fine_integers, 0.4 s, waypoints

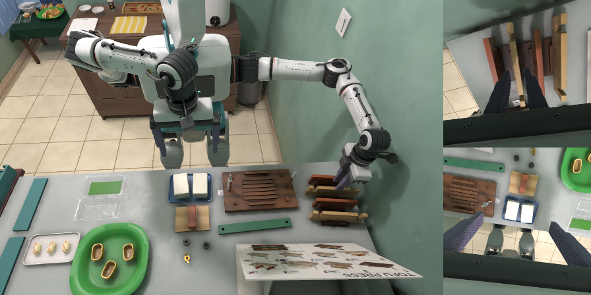R 440 12 1158, 0 0 -100, 0 -100 0, 128. L 451 534 904, 0 0 -100, 99 -15 0, 26. Base. Camera 849 53 1712, -59 7 -80, 9 100 2
44047,1188,115757,-31410,-5,-7,12800,45128,53441,90414,23809,20469,-73,2574,0,0,0

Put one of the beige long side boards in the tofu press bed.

44045,1163,115764,-31411,-8,-9,12800,45132,53545,85384,23744,20562,-69,2574,-25,-3,0
